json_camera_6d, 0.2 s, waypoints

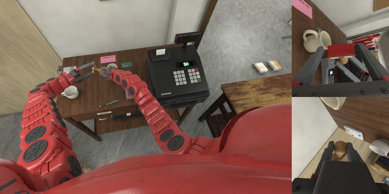R -279 -168 851, -71 -28 65, -30 95 9, 29. L -334 -182 838, 63 -53 57, 35 -47 -81, 80. Camera 833, 0 -49 -87
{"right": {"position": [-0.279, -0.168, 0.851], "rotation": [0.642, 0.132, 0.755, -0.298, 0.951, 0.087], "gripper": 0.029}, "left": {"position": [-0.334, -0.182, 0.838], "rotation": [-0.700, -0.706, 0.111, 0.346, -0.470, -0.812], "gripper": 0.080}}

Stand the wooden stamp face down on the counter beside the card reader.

{"right": {"position": [-0.271, -0.163, 0.853], "rotation": [0.663, 0.078, 0.744, -0.253, 0.959, 0.126], "gripper": 0.000}, "left": {"position": [-0.344, -0.169, 0.830], "rotation": [-0.686, -0.721, 0.097, 0.361, -0.453, -0.815], "gripper": 0.080}}
